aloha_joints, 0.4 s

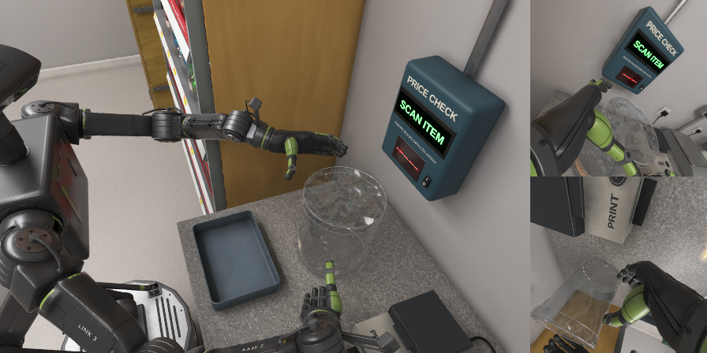R joints 59 52 -19 57 -87 96 -69, 586 -405 144, 45 89 -9, 3 -12 -99, 77, tips 15 1 125, 21 93 126, 4 93 125, -12 94 122, -28 95 107. L joints 75 -2 -54 68 30 -42 107, 659 -189 253, 23 -93 -27, -97 -24 -1, 96, tips 15 36 106, 21 -130 107, 4 -130 108, -13 -131 104, -31 -125 83. Torso joints 398. Camera 336 -715 835, 23 66 -71, 94 -33 0
[1.303, -0.038, -0.938, 1.179, 0.519, -0.735, 1.865, 1.00, 0.015, 0.036, 0.106, 0.021, -0.130, 0.107, 0.004, -0.130, 0.108, -0.013, -0.131, 0.104, -0.031, -0.125, 0.083, 1.037, 0.912, -0.336, 1.001, -1.523, 1.676, -1.212, 0.80, 0.015, 0.001, 0.125, 0.021, 0.093, 0.126, 0.004, 0.093, 0.125, -0.012, 0.094, 0.122, -0.028, 0.095, 0.107, 0.398]

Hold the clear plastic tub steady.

[1.200, -0.003, -1.010, 1.202, 0.400, -0.638, 1.972, 1.00, 0.015, 0.036, 0.107, 0.021, -0.130, 0.107, 0.004, -0.130, 0.108, -0.013, -0.131, 0.104, -0.031, -0.125, 0.084, 1.079, 0.829, -0.345, 0.902, -1.529, 1.631, -1.150, 0.80, 0.015, 0.001, 0.125, 0.021, 0.093, 0.126, 0.004, 0.093, 0.125, -0.012, 0.094, 0.122, -0.028, 0.095, 0.107, 0.399]
